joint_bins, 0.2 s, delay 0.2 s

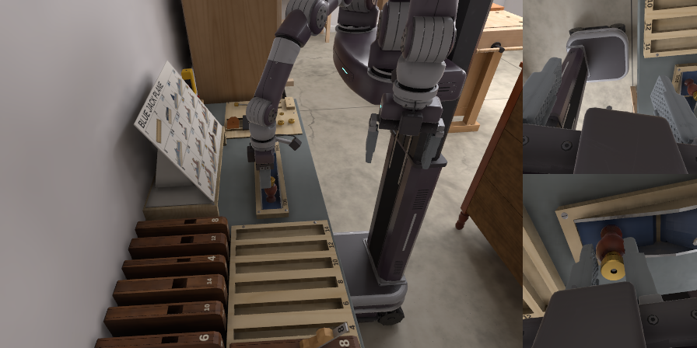R joints -50 76 16 48 0 40 50, 389 205 90, 0 -1 -100, 0 -100 1, 29. L joints 75 5 25 126 1 25 -1, 133 444 322, 0 -1 -100, 96 -28 0, 94. Torso joints 932. Base. Camera 400 971 716, 0 -79 -62, -100 4 -5

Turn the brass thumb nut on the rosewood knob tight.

130 124 131 133 128 124 126 79 127 128 128 128 127 128 130 255 128 128 128 128
